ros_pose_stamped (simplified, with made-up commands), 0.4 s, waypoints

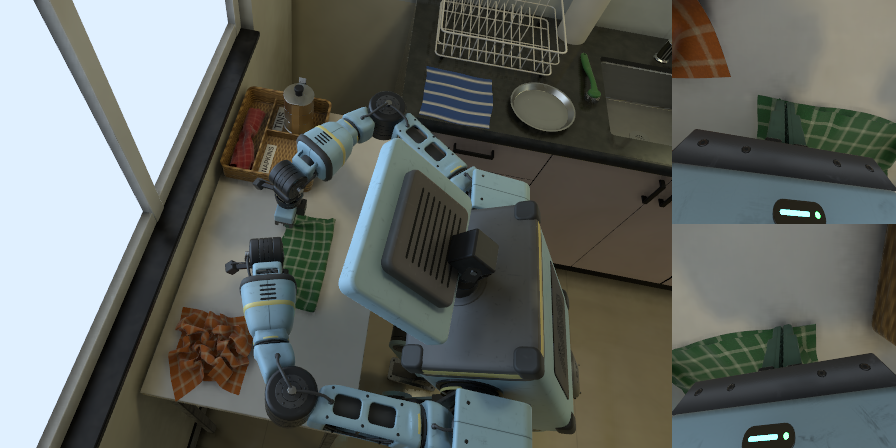R 537 -228 18, 0 0 -100, -1 -100 0, 2. L 536 -28 17, 0 -1 -100, -1 -100 1, 2. Base. Camera 368 420 1183, 3 -50 -87, -98 -19 7
right_pose: {position: {x: 0.5367, y: -0.2281, z: 0.0177}, orientation: {x: 1.000, y: -0.005, z: 0.001, w: 0.002}}
right_gripper: {position: 0.0020}
left_pose: {position: {x: 0.5357, y: -0.0276, z: 0.0168}, orientation: {x: 1.000, y: -0.006, z: 0.000, w: 0.003}}
left_gripper: {position: 0.0018}
base: {forward: 0.0000, left: 0.0000, turn_left: 0.000}

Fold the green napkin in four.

right_pose: {position: {x: 0.5369, y: -0.2312, z: 0.0176}, orientation: {x: 1.000, y: -0.005, z: 0.002, w: 0.002}}
right_gripper: {position: 0.0100}
left_pose: {position: {x: 0.5354, y: -0.0246, z: 0.0169}, orientation: {x: 1.000, y: -0.005, z: 0.001, w: 0.003}}
left_gripper: {position: 0.0168}
base: {forward: 0.0000, left: -0.0005, turn_left: 0.000}
